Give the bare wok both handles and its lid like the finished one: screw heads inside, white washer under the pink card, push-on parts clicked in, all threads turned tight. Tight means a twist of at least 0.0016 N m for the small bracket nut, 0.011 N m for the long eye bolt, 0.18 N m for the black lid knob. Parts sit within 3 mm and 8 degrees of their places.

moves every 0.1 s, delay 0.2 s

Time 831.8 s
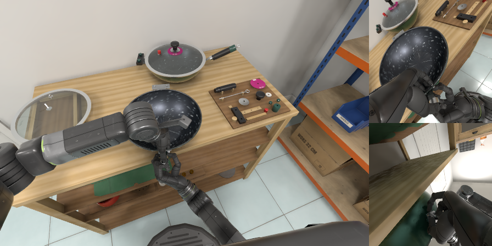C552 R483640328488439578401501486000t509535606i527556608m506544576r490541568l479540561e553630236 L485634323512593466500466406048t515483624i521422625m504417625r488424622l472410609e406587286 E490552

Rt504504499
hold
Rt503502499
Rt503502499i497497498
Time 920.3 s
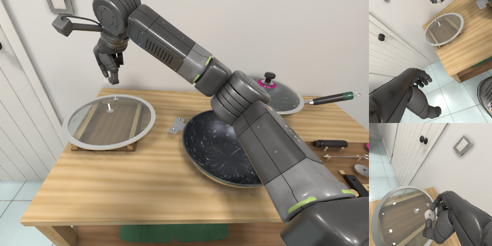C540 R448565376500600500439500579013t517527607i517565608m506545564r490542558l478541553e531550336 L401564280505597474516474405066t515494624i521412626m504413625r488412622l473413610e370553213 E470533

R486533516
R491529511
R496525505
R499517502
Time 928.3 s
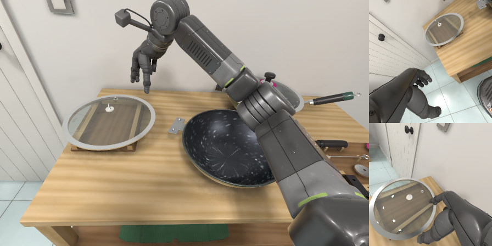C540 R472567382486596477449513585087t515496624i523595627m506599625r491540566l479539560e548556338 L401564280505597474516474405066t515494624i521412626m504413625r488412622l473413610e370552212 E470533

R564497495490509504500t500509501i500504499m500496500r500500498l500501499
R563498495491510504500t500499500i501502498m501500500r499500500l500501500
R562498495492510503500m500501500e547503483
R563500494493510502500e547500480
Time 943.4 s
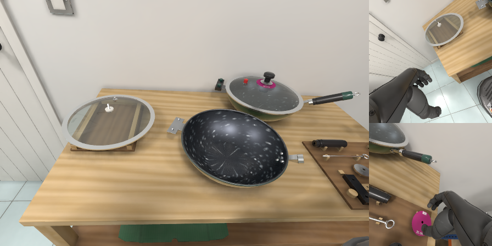C540 R677592362499600500514500599044t515518624i523576625m506577625r490540566l478539560e625549280 L401563281504597474516474405066t515494624i521412626m504413625r488412622l473413610e369553213 E470533

Rt500504500i500495500m500496500
Rt500504500i500495500m500495500
Rt500504500i500495500m500496500
Rt500504500i500495500m500496500
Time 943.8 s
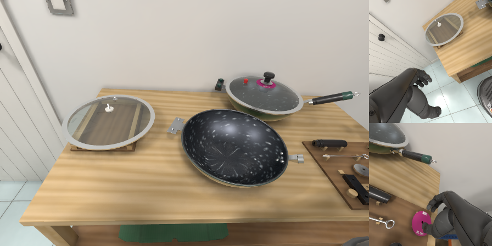C540 R677592362499600500514500599033t515522624i523570625m506571625r490540566l478539560e625549280 L401563281504597474516474405066t515494624i521412626m504413625r488412622l473413610e369553213 E470533

Rt500504500i500495500m500496500
Rt500505500i500495500m500496500
Rt500505500i500495500m500495500
Rt499505500i500494500m500495500
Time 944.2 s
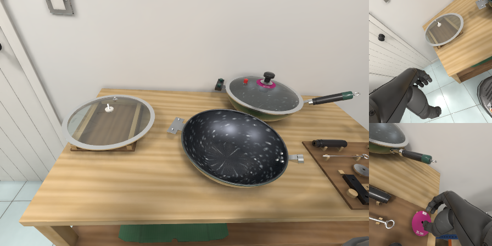C540 R677592362499600500514500599022t515527624i523562626m506565625r490540566l478539560e625549280 L401563281504597474516474405066t515494624i521412626m504413625r488412622l473413610e369553213 E470533

Rt499505500i500494500m500495500
Rt500505500i500494500m500495500
Rt500505500i500494500m500495500
Rt500505500m500495500
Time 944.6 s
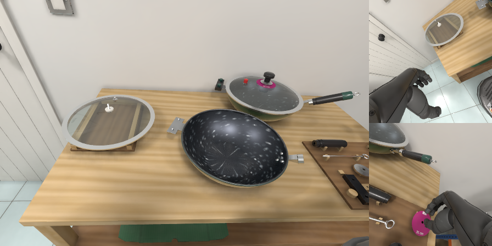C540 R677592362499600500514500599010t515533624i524556626m506559625r490540566l478539560e625549280 L401563281504597474516474405066t515494624i521412626m504413625r488412622l473413610e369553213 E470533

Rt500498500i500507499m500504500
Rt500491500i500515500m500511500
Rt500485500i500518501m500516500
Rt500483500i500518500m500517500
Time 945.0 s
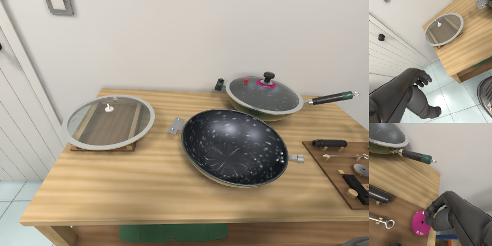C540 R677592362499600500514500599001t515537625i523552626m506555625r490540566l478539560e625549280 L401563281504597474516474405066t515494624i521412626m504413625r488412622l473413610e369553213 E470533

Rt500482500i500517499m500517500
Rt500482500i500518499m500517500
Rt500482500i500518500m500517500
Rt500483500i500516500m500516500
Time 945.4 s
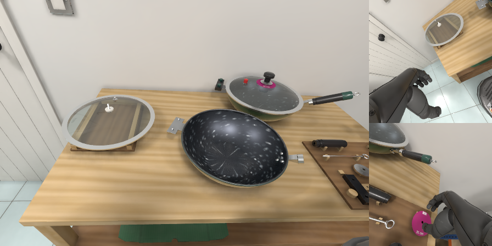C540 R677592362499600500514500599043t515518625i524576626m506576625r490540566l478539560e625549280 L401563281504597474516474405066t515494624i521412626m504413625r488412622l473413610e369553213 E470533

hold
hold
hold
hold
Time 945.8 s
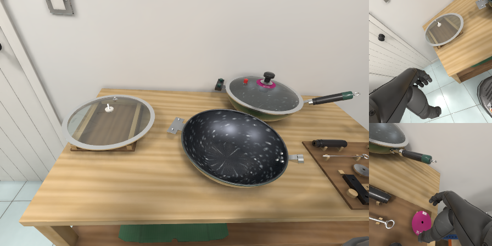C540 R677592362499600500514500599085t515497625i524597626m506596625r490540566l478539560e625549280 L401563281504597474516474405066t515494624i521412626m504413625r488412622l473413610e369553213 E470533

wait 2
R499500499
R501507499
R504513499
R505517499
R505517499
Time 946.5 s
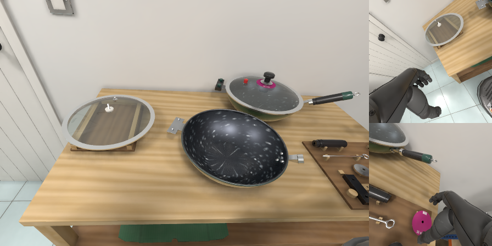C540 R678594361500600500514500599088t515495625i524598626m506598625r490540566l478539560e625549280 L401563281505597474516474405066t515494624i521412626m504413625r488412622l473413610e369553213 E470533

R505517498500500499500
R504516498
R502512499
R500508500
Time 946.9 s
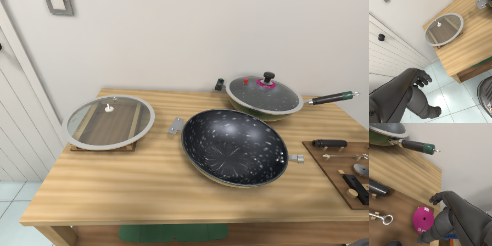C540 R680601361500600500514500599088t515495625i524598626m506598625r490540566l478539560e625552283 L401563281504597474516474405066t515494624i521412626m504413625r488412622l473413610e369553213 E470533

R499506500
R499505499
hold
hold
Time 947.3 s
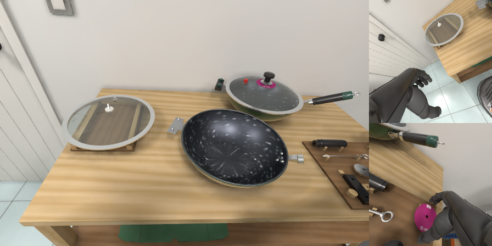C540 R681606361500600500514500599088t515495625i524598626m506598625r490540566l478539560e624554284 L401563281504597474516474405066t515494624i521412626m504413625r488412622l473413610e369553213 E470533

hold
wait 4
R498500500
R498502500
hold
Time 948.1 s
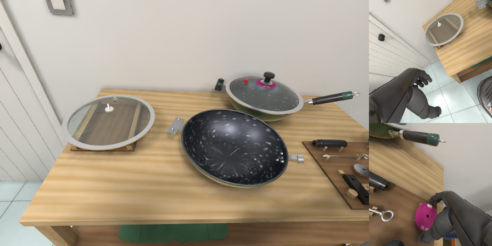C540 R681607361500600500514500599088t515495625i524598626m506598625r490540566l478539560e624554284 L401563281504597474516474405066t515494624i521412626m504413625r488412622l473413610e369553213 E470533

hold
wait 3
Rt500503500i500496500m500495500
hold
Rt500503500i500496500m500495500
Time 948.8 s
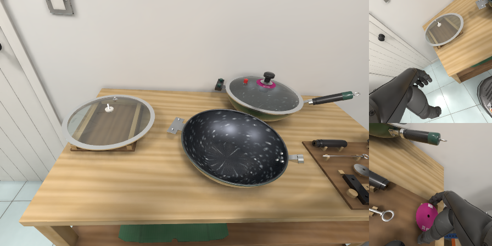C540 R681608361500600500514500599088t515495625i524598626m506598625r490540566l478539560e624555284 L401563281504597474516474405066t515494624i521412626m504413625r488412622l473413610e369553213 E470533

Rt500503500i500496500m500495500
Ri500496500m500495500
Rt500503500i500496500m500495500
Ri500496500m500495500
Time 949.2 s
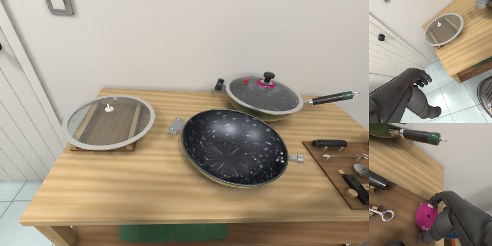C540 R681608361500600500514500599078t515499625i524592626m506591625r490540566l478539560e624555284 L401563281504597474516474405066t515494624i521412626m504413625r488412622l473413610e369553213 E470533

Rt500498500i500496500m500499500
Ri500496500m500501500
Ri500496500
Rt500499500i500501500
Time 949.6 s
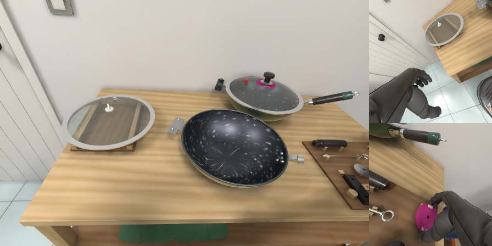C540 R681608361500600500514500599073t515500625i524587626m506587625r490540566l478539560e624555284 L401563281504597474516474405066t515494624i521412626m504413625r488412622l473413610e369553213 E470533

Rt500504501i500500499m500497500r500500499l500500499
Ri500499500r500500497l501500497
hold
Rt500502500r500500497l501500497
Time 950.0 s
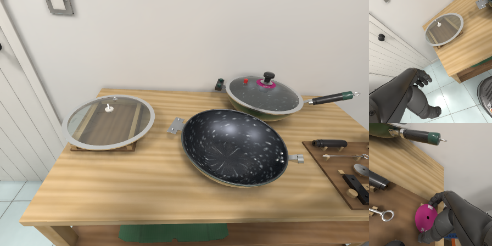C540 R681608361500600500514500599074t515498625i524586625m506588625r490540566l478539560e624555284 L401563281504597474516474405066t515494624i521412626m504413625r488412622l473413610e369553213 E470533

Rr500501498l500501498
Rr500501498
hold
Rt500503500
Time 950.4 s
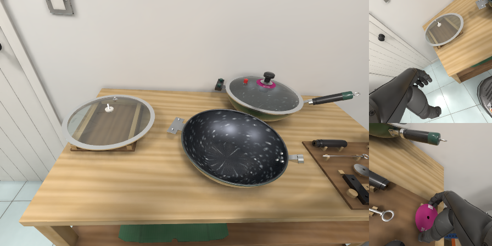C540 R681608361500600500514500599072t515499625i524586626m506586625r490541562l479540556e624555284 L401563281504597474516474405066t515494624i521412626m504413625r488412622l473413610e369553213 E470533

R499496500
R499490500
R499484499i500498500m500498500
R498480499
R498482499
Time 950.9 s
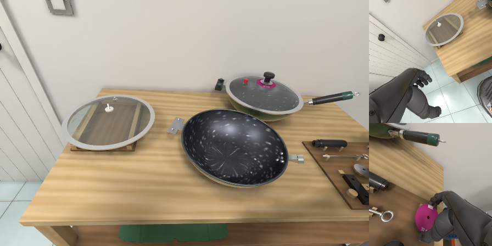C540 R681606361500600500514500599072t515500625i524586626m506586625r490541561l479540555e624554284 L401563281504597474516474405066t515494624i521412626m504413625r488412622l473413610e369553213 E470533

hold
R499497500
hold
hold
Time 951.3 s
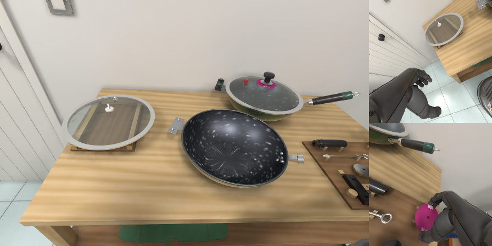C540 R681600361500600500514500599072t515499625i524585626m506586626r490541561l479540555e625552283 L401563281504597474516474405066t515494624i521412626m504413625r488412622l473413610e369553213 E470533

hold
hold
hold
R497492499
R494484499
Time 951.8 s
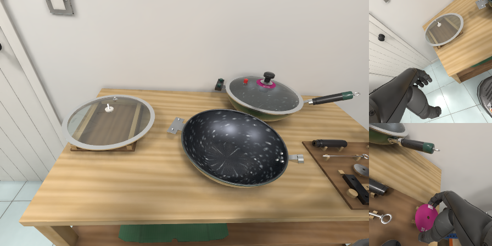C540 R681600361500600500514500599072t515499625i524585626m506586626r490541561l479540555e624552283 L401563281504597474516474405066t515494624i521412626m504413625r488412622l473413610e369553213 E470533

R489476499
R484471499
R476466498
R469463498
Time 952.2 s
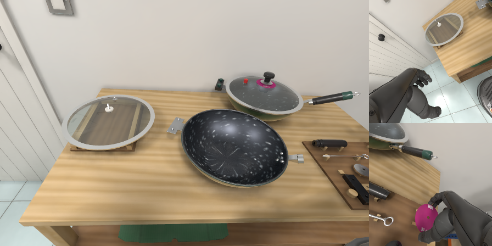C539 R677595361500600500513500599072t515499625i524585626m506586626r490541561l479540555e625551280 L400564279505597474517474405066t515494624i521412626m504413625r488412622l473413610e369553211 E470533

R464463499500499501500
R461467501t500504501
R456475503498498502500
R452482504497497503500
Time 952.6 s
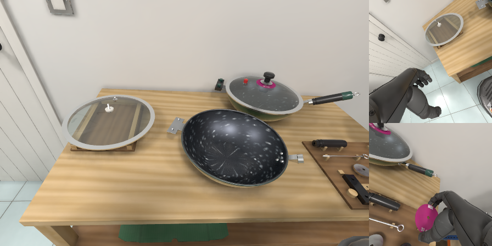C539 R667579359500600500513500599072t515499625i524585626m506586626r490541561l479540555e629544269 L402563278505597474517474405066t515494624i521412626m504413625r488412622l473413610e371552210 E470533

R451487505497496504500
R450489505497496504500e498490498
R449491505497496503500e498491502
R450491506497496503500
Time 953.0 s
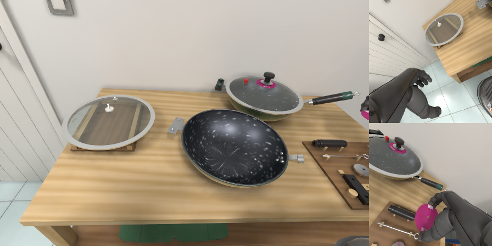C540 R646572362496600496509504600071t515500625i524585626m506586626r490541561l479540555e627540267 L401563281504597474516474405066t515494624i521412626m504413625r488412622l473413610e369553213 E470533

R450492506497496503500
R450493506497496503500
R449493506498496503500
R449493505498496502500
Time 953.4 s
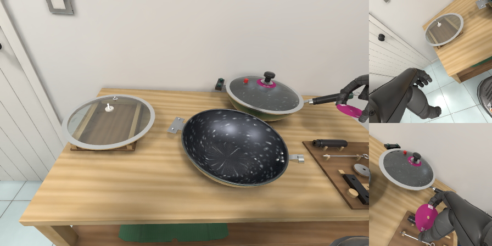C540 R625569364493599492503509600071t515500625i524585626m506586626r490541561l479540555e626537268 L401563281504597474516474405066t515494624i521412626m504413625r488412622l473413610e369552213 E470533

R450493505498496502500
R449494505497495502500
R449495506498495501500
R449496505498496501500
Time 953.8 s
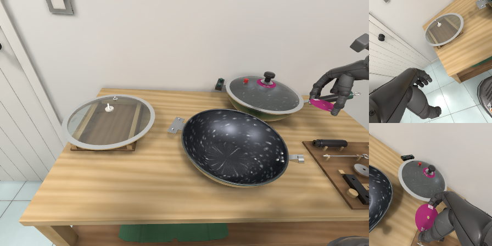C540 R604566367491599488497512599071t515500625i524585626m506586626r490541561l479540555e625536274 L401563281504597474516474405066t515494624i521412626m504413625r488412622l473413610e369552213 E470533

R449496505498496501500
R450496505499496501500
R449497505499496500500
R449497505499496500500
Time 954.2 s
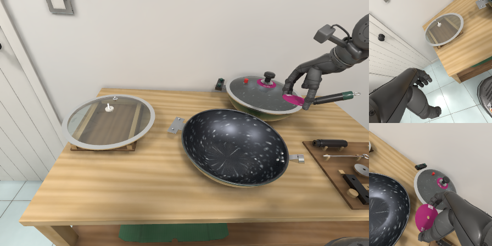C540 R583565369490598484491515598071t515500625i524585626m506586626r490541561l479540555e623540285 L401563281504597474516474405066t515494624i521412626m504413625r488412622l473413610e369552213 E470533

R449498505499496500500e470546552
R450499505499496500500e464539548
R448498504500496500500e460528544
R448499504500495499500e463515536
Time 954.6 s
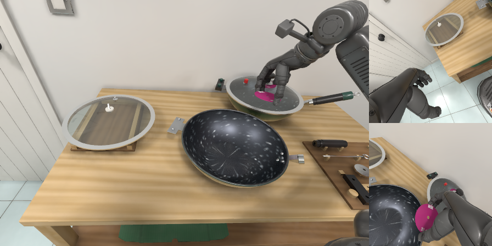C540 R562565372491598483485516598071t515500625i524585626m506586626r490541561l479540555e614555304 L401563281504597474516474405066t515494624i521412626m504413625r488412622l473413610e369553213 E470533

R448499504500495499500e466506530
R449499504500496500500e469499525
R449501504501496500500e469498522
R450501504502496499500e467499521
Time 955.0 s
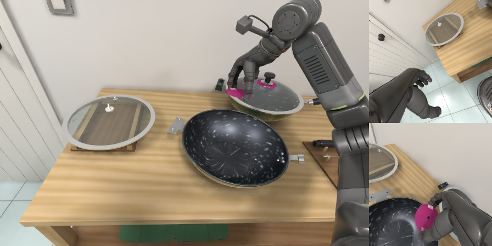C540 R541565374493598482479517596071t515500625i524585626m506586626r490541561l479540555e599562320 L401564281505596474516474405066t515494624i521412626m504413625r488412622l473413610e369553213 E470533

R450502503502496499500e464500520
R450503503501496499500e467496517
R451503504502496500500e469493514
R451503504502497500500
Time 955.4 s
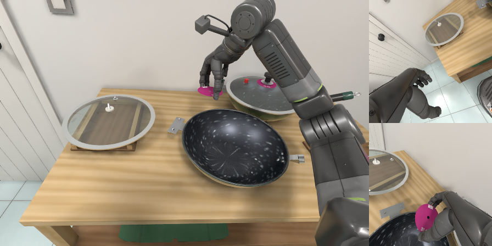C540 R519566376496598483473515595071t515500625i524585626m506586626r490541561l479540555e585562329 L401563281505596474516474405066t515494624i521412626m504413625r488412622l473413610e369553213 E470533

R450504504502497500500
R450505504503496500500
R451505504503496500500
R450505503503496499500
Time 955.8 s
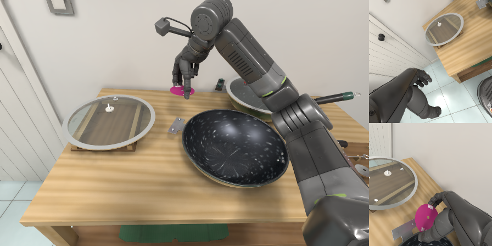C540 R498568378497599485469513594071t515500625i524585626m506586626r490541561l479540555e570560335 L401564281505597474516474405066t515494624i521412626m504413625r488412622l473413610e369553213 E470533

R451506503503496499500
R451507504504496500500
R451507504504497500500
R452507504504497500500
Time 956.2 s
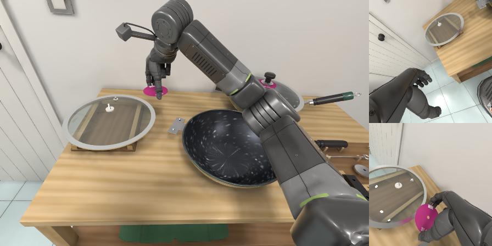C540 R478571380500599489463510592071t515500625i524585626m506586626r490541561l479540555e553560338 L401564280505596474516474405066t515494624i521412626m504413625r488412622l473413610e370553212 E470533

R451508504505496500500
R452509504505496501500e463496494
R455508503504497501500e464495492
R459508503504497501500e464495491
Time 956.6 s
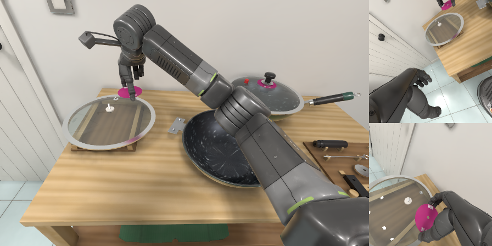C540 R454575383500600495458505591071t515500625i524585626m506586626r490541561l479540555e532558336 L401564280505597474516474405066t515494624i521412626m504413625r488412622l473413610e370552212 E470533

R467511502504498500500e471499491
R476515502503498500500
R488517501
R497515501
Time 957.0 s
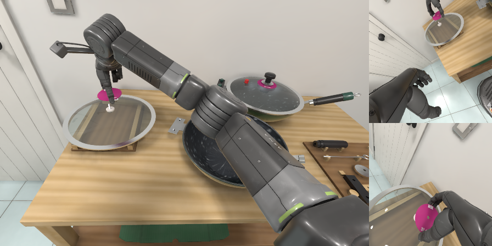C540 R441579384501600499455501589071t515500625i524585626m506586626r490541561l479540555e522557334 L401564280505597474516474405066t515494624i521412626m504413625r488412622l473413610e370553212 E470533

R502511500
R502506500
hold
R501500499
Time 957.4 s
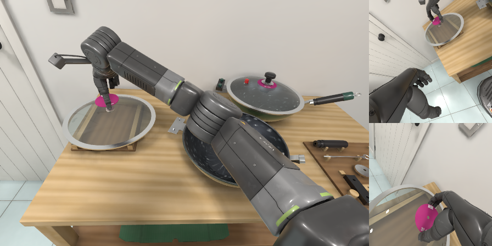C540 R438585385501600500454500589071t515500625i524585626m506586626r490541561l479540555e519559332 L401563280505597474516474405066t515494624i521412626m504413625r488412622l473413610e370552212 E470533

hold
R502499500
hold
hold
